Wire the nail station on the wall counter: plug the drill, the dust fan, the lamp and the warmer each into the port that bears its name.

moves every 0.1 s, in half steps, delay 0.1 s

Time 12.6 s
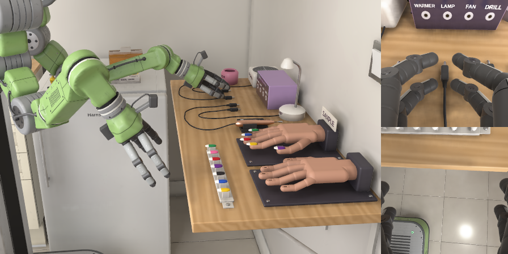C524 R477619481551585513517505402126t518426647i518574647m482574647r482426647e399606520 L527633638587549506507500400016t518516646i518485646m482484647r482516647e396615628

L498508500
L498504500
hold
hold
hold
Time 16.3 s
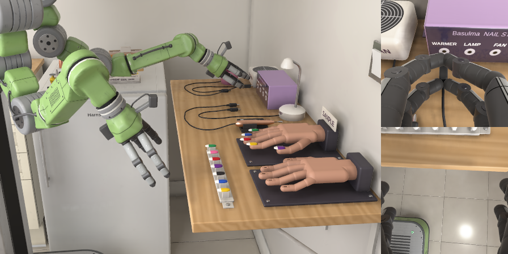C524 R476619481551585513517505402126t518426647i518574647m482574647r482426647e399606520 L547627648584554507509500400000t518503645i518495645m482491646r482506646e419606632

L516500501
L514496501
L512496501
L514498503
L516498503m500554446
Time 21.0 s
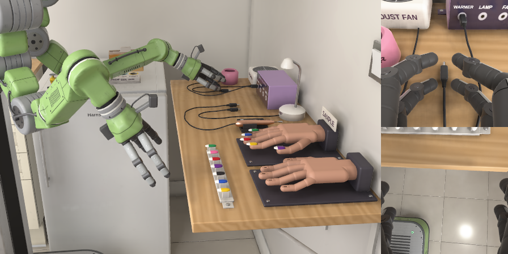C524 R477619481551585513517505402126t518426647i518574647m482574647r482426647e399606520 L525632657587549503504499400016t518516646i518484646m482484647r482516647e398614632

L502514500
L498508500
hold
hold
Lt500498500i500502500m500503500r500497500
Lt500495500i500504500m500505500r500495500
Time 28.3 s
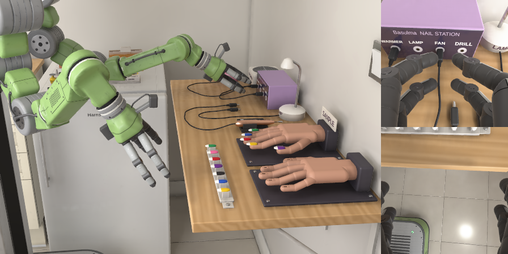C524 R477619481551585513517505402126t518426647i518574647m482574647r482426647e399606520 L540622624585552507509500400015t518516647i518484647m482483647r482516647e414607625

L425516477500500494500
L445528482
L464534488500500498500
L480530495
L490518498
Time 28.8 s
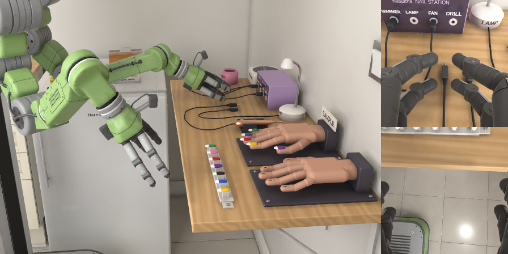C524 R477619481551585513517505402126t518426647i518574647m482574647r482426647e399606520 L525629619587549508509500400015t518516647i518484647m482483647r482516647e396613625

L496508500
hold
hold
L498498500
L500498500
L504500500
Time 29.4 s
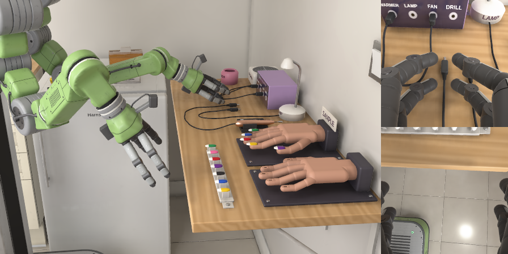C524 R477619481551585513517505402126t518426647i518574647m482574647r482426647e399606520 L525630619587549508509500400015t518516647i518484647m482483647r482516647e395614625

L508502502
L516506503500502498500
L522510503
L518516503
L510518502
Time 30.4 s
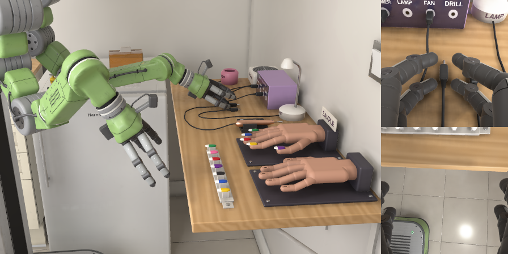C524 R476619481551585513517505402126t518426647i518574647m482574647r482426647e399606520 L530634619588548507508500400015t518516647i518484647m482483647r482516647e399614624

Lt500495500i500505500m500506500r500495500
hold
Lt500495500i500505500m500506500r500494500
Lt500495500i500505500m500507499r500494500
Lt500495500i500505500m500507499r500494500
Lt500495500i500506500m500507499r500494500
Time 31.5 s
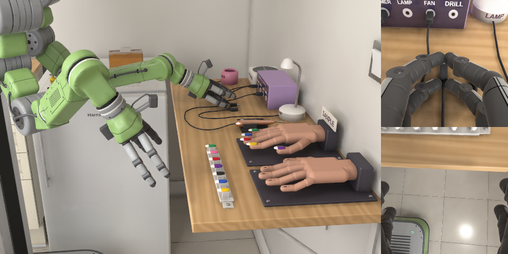C524 R477619481551585513517505402126t518426647i518574647m482574647r482426647e399606520 L530634619588548507508500400000t518505648i518493649m482490647r482509647e399614624

Lt500461467i500552448m500552452r500448451
Lt500459464i500553442m500554445r500446444
Li500554442
L498496502i500554442
L500488500t500462466
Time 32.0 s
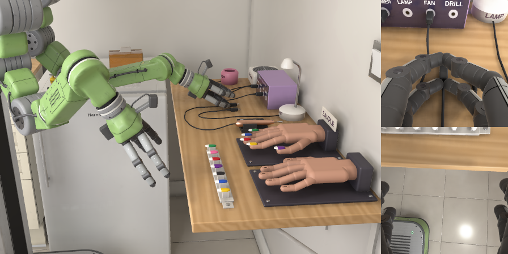C524 R477619481551585513517505402126t518426647i518574647m482574647r482426647e399606520 L530634619587548507508500400000t518502645i518494647m482492647r482507647e399614624

L502476500500500502500
L510466498
L520460495500500504500
L536466492500500506500
L552478490500500506500
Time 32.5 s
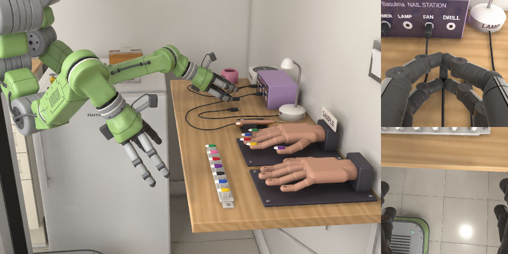C524 R476619481551585513517505402126t518426647i518574647m482574647r482426647e399606520 L533627618586550507508500400000t518502645i518494647m482492647r482507647e403612624

L558492491500502506500
L552500494500502506500
L538502498
L522502501
L510500502
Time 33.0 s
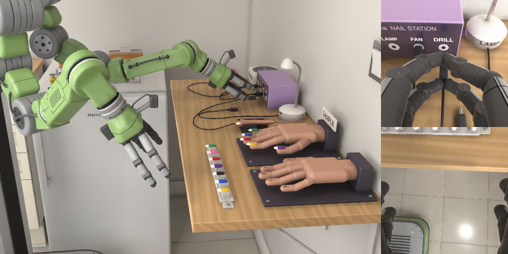C524 R477619481551585513517505402126t518426647i518574647m482574647r482426647e399606520 L547627616584554506507500400000t518502645i518494647m482492647r482507647e419606622

L502500502
hold
hold
hold
L508498502500498500500
L518498505
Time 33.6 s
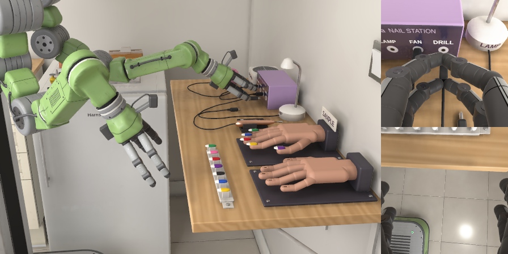C524 R477619481551585513517505402126t518426647i518574647m482574647r482426647e399606520 L548627617584554506507500400000t518502645i518494647m482492647r482507647e420606622

L520500505
L516500503
L514498503498500500500
L512496503
L514498503
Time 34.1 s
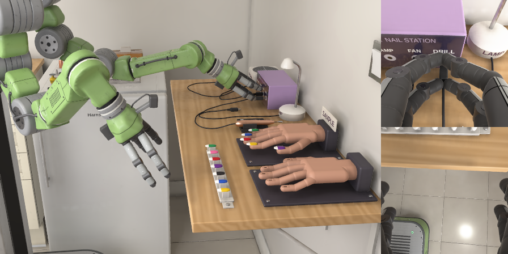C524 R477619481551585513517505402126t518426647i518574647m482574647r482426647e399606520 L552627617584554507508500400000t518502645i518494647m482492647r482507647e424604622

L520498503
L526500503
L528500503
L526500505
hold
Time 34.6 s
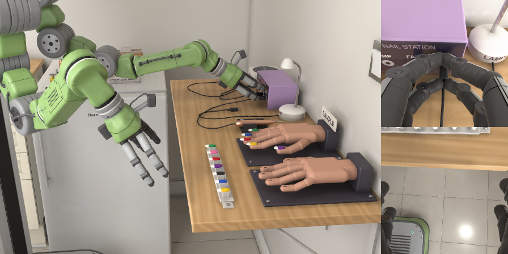C524 R476619481552585513517505402126t518426647i518574647m482574647r482426647e399606520 L555627617583555507508500400000t518502645i518494647m482491647r482507647e427602622

hold
hold
L512500503
L504500502
L500500502
L498500502t500463467i500554443m500554446r500447445
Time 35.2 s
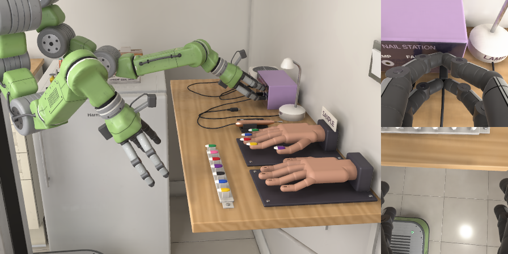C524 R476619481551585513517505402126t518426647i518574647m482574647r482426647e399606520 L555627617583555507508499400000t518502645i518494647m482492647r482507647e427602622

Lt500472478i500545461m500545463r500455462
Lt500494495i500518488m500519489r500482489
Lt500511501i500493499m500496499r500506499
Lt500512501i500489500m500492500r500510500
Li500490501m500491501r500511501
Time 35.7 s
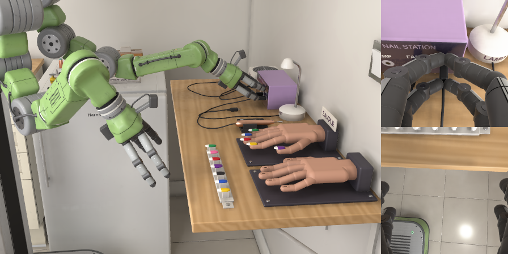C524 R477619481551585513517505402126t518426647i518574647m482574647r482426647e399606520 L555627618584554507508499400000t518508645i518493645m482490646r482509646e426603622

Lt500505501m500493501
Lm500498500r500502500
Lr500499500
L496498500m500501500
L496498500
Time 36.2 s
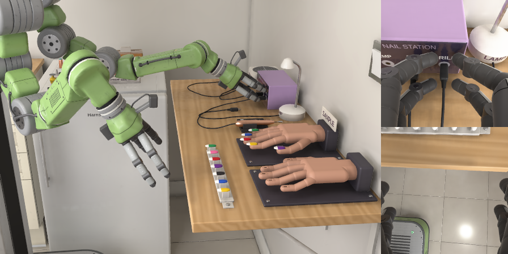C524 R477619481551585513517505402126t518426647i518574647m482574647r482426647e399606520 L555627618584554507508499400016t518516647i518484647m482483647r482517647e426603622

L492492500
L482484499
L464478492500500498500
L443476485500500496500
L421480479500498494500
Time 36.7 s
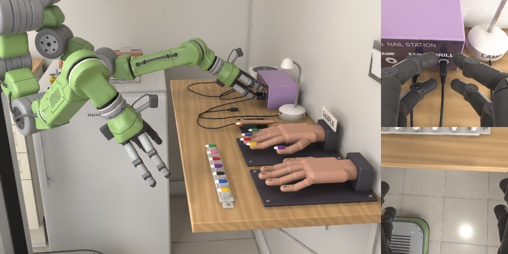C524 R477619481551585513517505402126t518426647i518574647m482574647r482426647e399606520 L551625617584554507508499400016t518516647i518484647m482484647r482516647e423604622

L409490474500498494500
L411506474500498494500
L423518477
L443528483502500496500
L462532488
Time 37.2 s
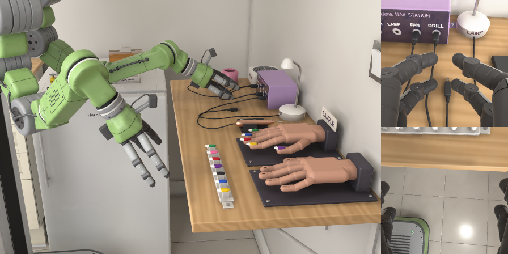C524 R476619481551585513517505402126t518426647i518574647m482574647r482426647e399606520 L529624610587550508509499400016t518516647i518484647m482484647r482516647e400612622

L480528493500500498500
L490518498
L496508502
hold
L498500502
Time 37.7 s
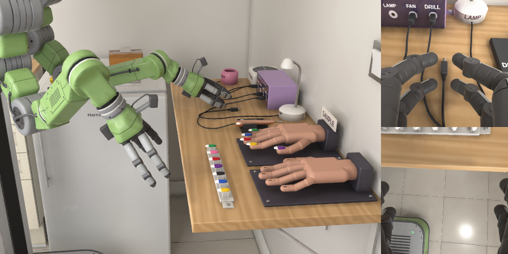C524 R477619481551585513517505402126t518426647i518574647m482574647r482426647e399606520 L525629608587548508509500400016t518516647i518484647m482484647r482516647e397613622

hold
hold
L504500502
L510502502
L516506503
L520512503500502500500
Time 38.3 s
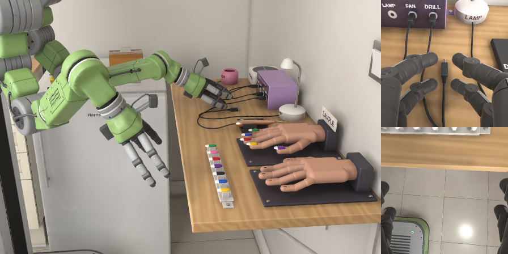C524 R477619481551585513517505402126t518426647i518574647m482574647r482426647e399606520 L527631609587549508509500400016t518516647i518484647m482484647r482516647e399613622

L516516503
L508518502500502500500
L502514500
L500508500
hold
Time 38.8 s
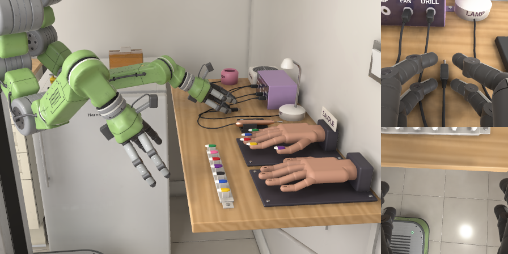C524 R477619481551585513517505402126t518426647i518574647m482574647r482426647e399606520 L530634609587549507508500400016t518516647i518484647m482484647r482516647e401613622

L498504502
Lt500497500i500503500m500503500r500497500
Lt500495500i500505500m500505500r500495500
Lt500495500i500505500
Lt500495500i500505500m500506500r500494500
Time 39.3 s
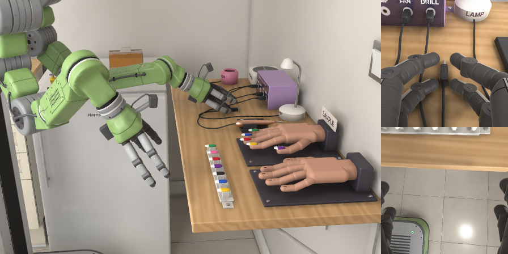C524 R477619481551585513517505402126t518426647i518574647m482574647r482426647e399606520 L530634609587548507508500400008t518512647i518488647m482486647r482513647e401613622

Lt500495500i500505500m500506500r500495500
Lt500495500i500505500m500506500r500494500
Lt500495500i500505500m500507499r500494500
L498504500t500495500i500506500m500503499r500499500
Lt500494499i500507499r500500499
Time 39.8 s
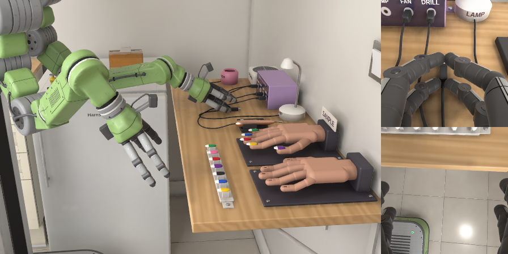C524 R476619481551585513517505402126t518426647i518574647m482574647r482426647e399606520 L530634609587548507508500400000t518506647i518493648m482489648r482508648e401613622

Lt500497499i500504498m500506498r500495498
Lt500486493i500520489m500522490r500479490
Lt500472481i500539471m500541473r500460473
Lt500461468i500551450m500553451r500449451
Lt500460464i500553443m500555445r500447444
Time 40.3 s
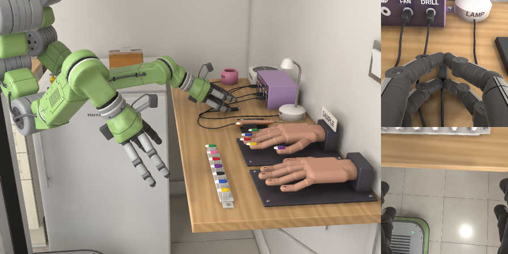C524 R476619481551585513517505402126t518426647i518574647m482574647r482426647e399606520 L530634609587548507508500400000t518503646i518494647m482491647r482505647e401613622

L498502502m500555444
L498498502
L498488502t500462467
L498476504
L502464510t500462467
L503458520500500502500
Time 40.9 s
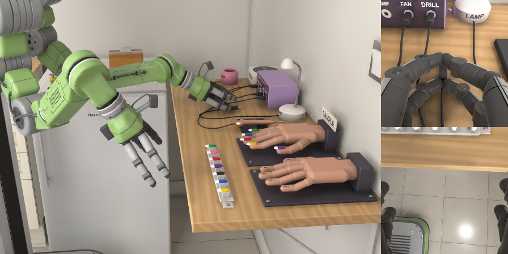C524 R477619481551585513517505402126t518426647i518574647m482574647r482426647e399606520 L530631609587549507508500400000t518502645i518493647m482491647r482505647e401613622

L511454534
L516460551498498504500
L523472567498498506500
L531486579500498506500
L535498580
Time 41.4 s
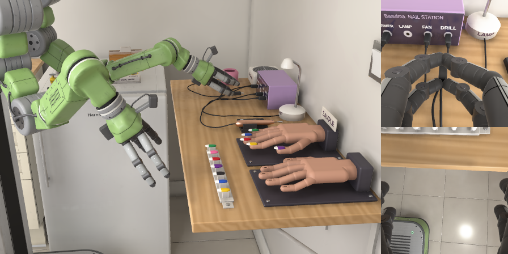C524 R477619481551585513517505402126t518426647i518574647m482574647r482426647e399606520 L534623619586551507509499400000t518502645i518493647m482491647r482505647e406609624

L535508574500500504500
L534516558500500504500
L530518541
L523516523
L516512511
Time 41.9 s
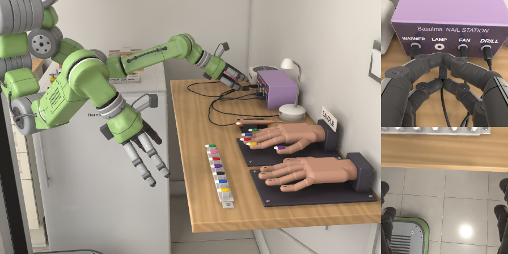C524 R477619481551585513517505402126t518426647i518574647m482574647r482426647e399606520 L543625636584554507509500400000t518502645i518493647m482491647r482505647e415607628

L508506504
L502502502
hold
hold
hold
L506498500
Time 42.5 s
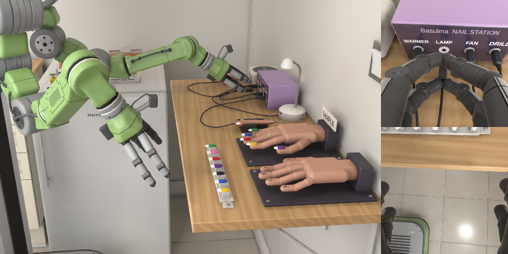C524 R477619481551585513517505402126t518426647i518574647m482574647r482426647e399606520 L546627638584554507509500400000t518502645i518493647m482491647r482505647e417606629

L516498501
L520496501
L516498501500500502500
L512498503
L512500503
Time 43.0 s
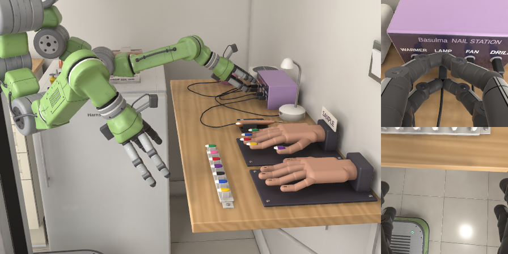C524 R477619481551585513517505402126t518426647i518574647m482574647r482426647e399606520 L551627638583555508509500400000t518502645i518493647m482491647r482505647e422604629

L514498503
L518498503
L526500503
L528502503
hold
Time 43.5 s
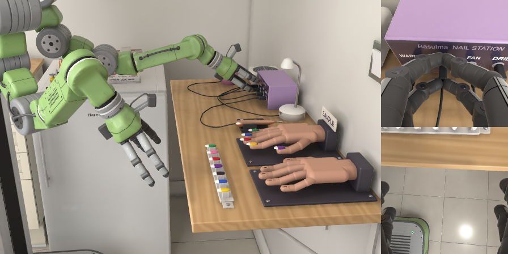C524 R476619481552585513517505402126t518426647i518574647m482574647r482426647e399606520 L553627638583556508509500400000t518502645i518493647m482491647r482506646e425602629

L520500503
hold
L518500503500500496500
hold
hold
L510500502
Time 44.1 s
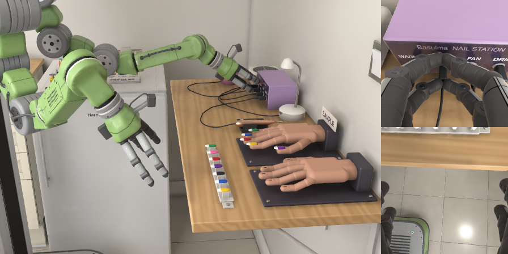C524 R476618481552585513517505402126t518426647i518574647m482574647r482426647e399606520 L553627638582556508510500400000t518502645i518493647m482491647r482506646e426602629

L502500502
L498500500
L496500500t500463467i500553444m500554445r500448445
Lt500472479i500545462m500546463r500457463
Lt500494494i500518488m500520488r500483488
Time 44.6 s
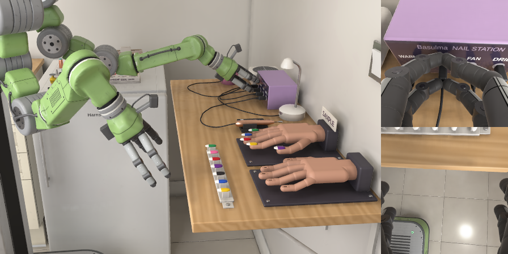C524 R477619481551585513517505402126t518426647i518574647m482574647r482426647e399606520 L553627638583555508509500400000t518502645i518493647m482491647r482506647e424603629

Lt500512501i500494499m500496499r500507499
Lt500512501i500490500m500493499r500511500
Lm500492500r500512501
Lm500494501r500508501
Lm500498501r500502501
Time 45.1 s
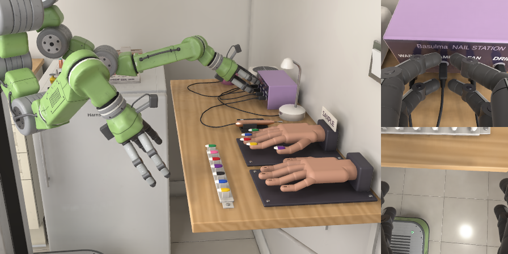C524 R477619481551585513517505402126t518426647i518574647m482574647r482426647e399606520 L553627638583555508509500400013t518515646i518486646m482484646r482516646e424603629

Lr500499500
Lm500501500
hold
L496490500
L492478500t500503500i500496500m500497500r500503500
L486460499t500509500i500491500m500492500r500508500
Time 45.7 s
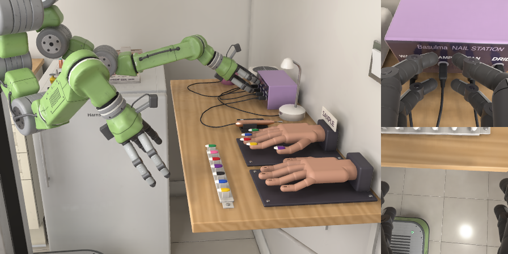C524 R477619481551585513517505402126t518426647i518574647m482574647r482426647e399606520 L552626638583555508509500400015t518516646i518484647m482483647r482516646e424603629

L478444499t500514500i500486500m500487500r500514500
L462430496m500489500
L446426494
L430432491i500497500
L420448489500500502500
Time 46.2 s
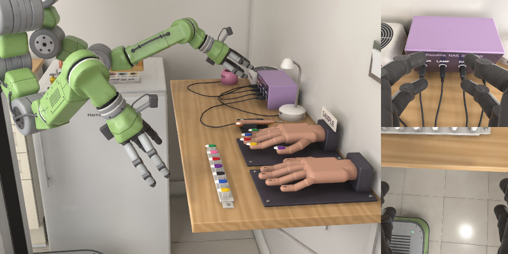C524 R477619481551585513517505402126t518426647i518574647m482574647r482426647e399606520 L541609636584554508509500400044t518530646i518470647m482470647r482530646e416602628

L418470488
L424488489
L440506491500502502500
L456516494
L474520497500500504500
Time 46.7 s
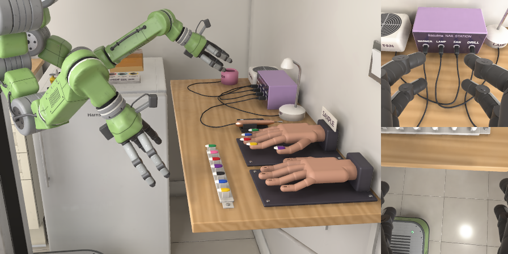C524 R476619481551585513517505402126t518426647i518574647m482574647r482426647e399606520 L524606634583555507508500400045t518530646i518470647m482470647r482531646e403605627

L488516499
L496510500
hold
hold
hold
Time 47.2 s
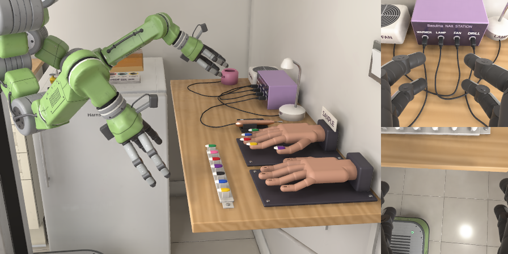C524 R477619481551585513517505402126t518426647i518574647m482574647r482426647e399606520 L523609633582557507509500400045t518530646i518470647m482470647r482531646e401605627

hold
L498498502
hold
hold
hold
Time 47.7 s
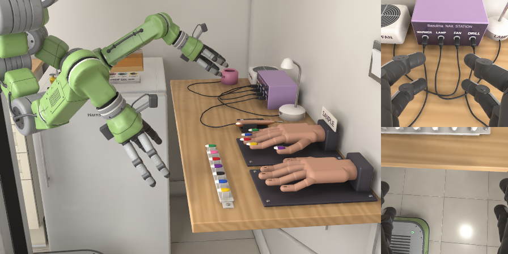C524 R477619481551585513517505402126t518426647i518574647m482574647r482426647e399606520 L523609634582557507509500400045t518530646i518470647m482470647r482531646e401605627

hold
hold
hold
hold
hold
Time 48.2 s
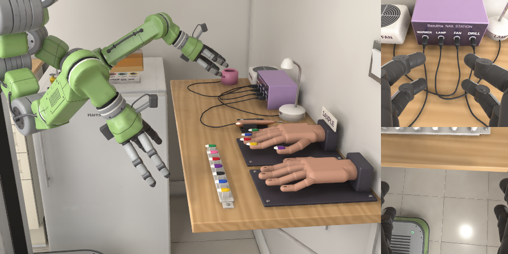C524 R477619481551585513517505402126t518426647i518574647m482574647r482426647e399606520 L523609634582557507509500400045t518530646i518470647m482470647r482531646e401605627

done
